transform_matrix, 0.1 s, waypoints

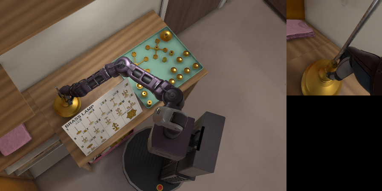R 646 -97 99, 9 30 -95, 95 -30 0, 22, tips 13 15 105, 13 63 105, 5 37 60, -8 34 53, -18 33 47. Base. Camera 166 272 1688, 3 -32 -95, -96 -29 6
matrix: 0.287 0.953 0.093 0.646 0.906 -0.301 0.298 -0.097 0.312 -0.001 -0.950 0.099; gripper: 0.022; thumb: 0.013 0.015 0.105; index: 0.013 0.063 0.105; middle: 0.005 0.037 0.060; ring: -0.008 0.034 0.053; little: -0.018 0.033 0.047
base: 0.000 0.000 0.000

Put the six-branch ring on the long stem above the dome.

matrix: 0.287 0.954 0.093 0.641 0.906 -0.301 0.298 -0.113 0.312 -0.001 -0.950 0.119; gripper: 0.023; index: 0.013 0.063 0.106; middle: 0.005 0.036 0.062; ring: -0.009 0.034 0.054; little: -0.017 0.033 0.048
